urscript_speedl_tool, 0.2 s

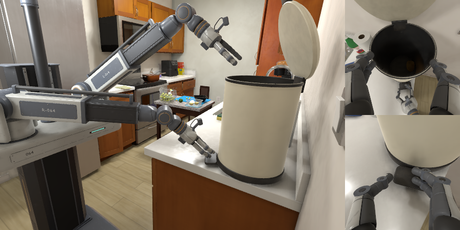R 158 385 723, 76 65 7, 10 -1 -100, 40, tips 0 -29 145, 12 28 147, -12 28 147. L 223 16 703, 72 64 -26, -37 4 -93, 120, tips 0 69 145, 12 -68 146, -12 -68 147. Camera 1337, 1 31 95, 100 -2 0

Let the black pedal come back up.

speedl(in_tool([0.000, 0.000, 0.000, 0.00, 0.00, 0.00]), a=5) # right
rq_move(171) # right
set_thumb([0.000, 0.000, 0.000]) # right
set_index([0.000, 0.000, 0.000]) # right
set_middle([0.000, 0.000, 0.000]) # right
speedl(in_tool([-0.111, -0.010, -0.131, -0.04, 0.02, -0.05]), a=5) # left
rq_move(11) # left
set_thumb([0.000, 0.000, 0.000]) # left
set_index([0.000, 0.000, 0.000]) # left
set_middle([0.000, 0.000, 0.000]) # left
